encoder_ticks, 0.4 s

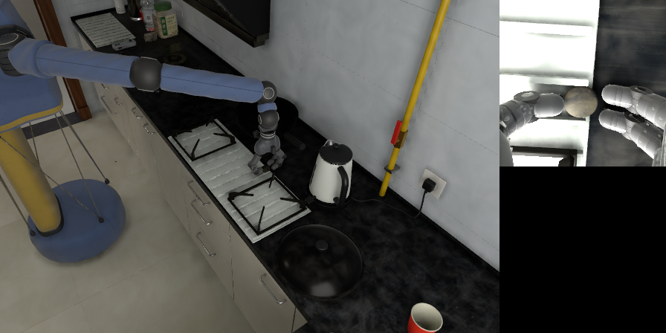R joints 95 49 -127 35 -73 29 75, 833 -855 6, -1 0 -100, 100 7 -1, 39, tips 0 -32 158, 15 30 160, -15 30 160. Torso joints 661. Base. Camera 207 -1867 1114, 35 65 -68, 88 -48 -1
3125,2604,604,2441,1220,2373,2899,39,0,-32,158,15,30,160,-15,30,160,661,0,0,2048

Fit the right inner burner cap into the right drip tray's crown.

3123,2605,608,2444,1227,2371,2901,16,0,-27,159,15,22,160,-15,22,160,660,0,0,2048
